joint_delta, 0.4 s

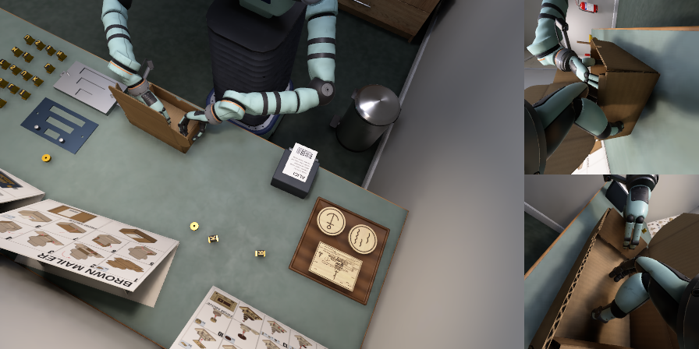R joints 69 38 -50 78 102 -71 -8, 591 -59 14, 1 1 -100, 34 94 1, 62, tips 11 1 104, 17 75 105, 3 76 105. L joints 58 43 -43 94 78 -51 -38, 613 71 39, 61 -7 -79, -1 100 -10, 15, tips 11 -23 103, 17 -52 105, 4 -51 103. Torso joints 176. Base. Camera 977 441 1022, -34 -9 -93, -46 88 8

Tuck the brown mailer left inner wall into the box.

R491492498487493508486497t502502500i500500500m500500501 L458503521507485568444485t505483496i500518493m500506498 T499 B500500500
